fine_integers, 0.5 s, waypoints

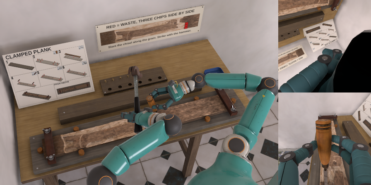R 511 -235 199, 52 78 -35, 84 -55 0, 24, tips 0 -22 144, 12 20 146, -12 19 146. L 495 -30 344, 87 0 -49, 30 79 54, 0, tips 0 4 140, 12 33 61, -12 32 57. Base. Camera -6 528 1376, 40 -50 -77, -78 -62 0
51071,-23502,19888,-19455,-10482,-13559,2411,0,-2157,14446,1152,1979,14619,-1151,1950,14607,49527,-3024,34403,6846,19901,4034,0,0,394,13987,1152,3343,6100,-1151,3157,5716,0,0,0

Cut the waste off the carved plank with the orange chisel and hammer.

51123,-23635,19858,-19449,-10476,-13556,927,0,715,13062,1151,-336,13695,-1152,-296,13701,49713,-3015,35428,6459,19750,3730,0,0,-149,13742,1152,937,2319,-1151,-1293,1965,19,-32,-2
